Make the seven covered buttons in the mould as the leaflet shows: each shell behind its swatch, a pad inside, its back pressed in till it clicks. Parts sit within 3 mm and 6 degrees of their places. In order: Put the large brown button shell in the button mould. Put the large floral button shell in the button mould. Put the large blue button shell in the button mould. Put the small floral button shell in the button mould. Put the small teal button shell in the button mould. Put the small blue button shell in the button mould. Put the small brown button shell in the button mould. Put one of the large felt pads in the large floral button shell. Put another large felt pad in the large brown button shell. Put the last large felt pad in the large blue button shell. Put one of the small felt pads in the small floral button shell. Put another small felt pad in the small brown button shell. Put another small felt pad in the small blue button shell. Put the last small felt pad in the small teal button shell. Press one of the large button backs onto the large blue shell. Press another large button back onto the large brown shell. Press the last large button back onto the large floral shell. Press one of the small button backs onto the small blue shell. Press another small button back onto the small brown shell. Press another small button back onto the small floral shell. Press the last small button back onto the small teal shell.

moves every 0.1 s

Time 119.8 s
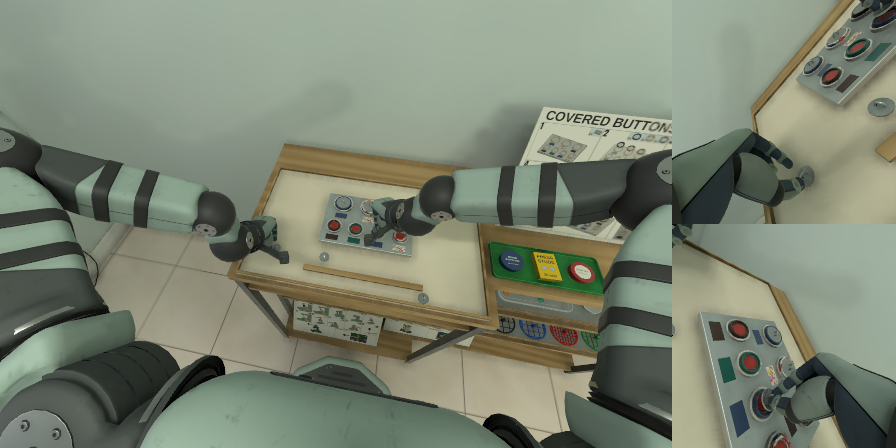C557 R526639340500600500474500597000t512534604i514544605m506537553r491536547e585551292 L460644332500600500491500400007t513475604i513447605m506464562r492466555e406554304 E510557

hold
Rt503510497
R502500499
R502500499 L502500498
R502500499
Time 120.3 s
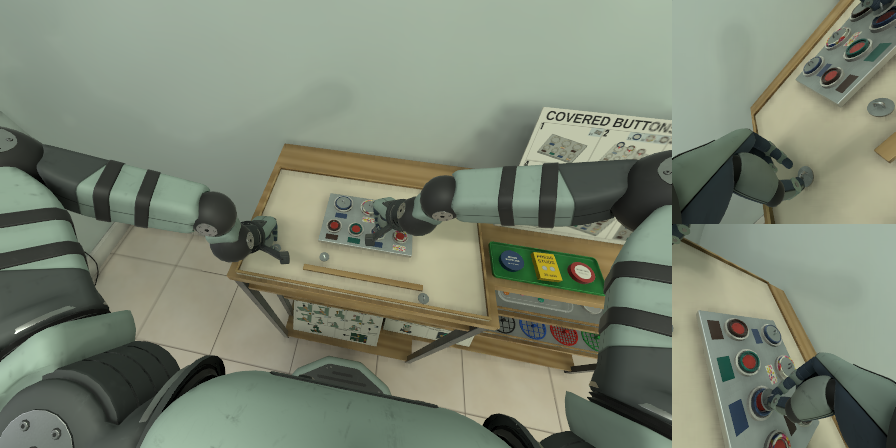C557 R527639340500600500475500597000t513533604i514544605m506537553r491536547e585551292 L461644332500600500491500400007t513475604i513447605m506464562r492466555e406554304 E510557

hold
hold
hold
R500502499 L501503500
R500506499 L501508500
R500508499 L500509500
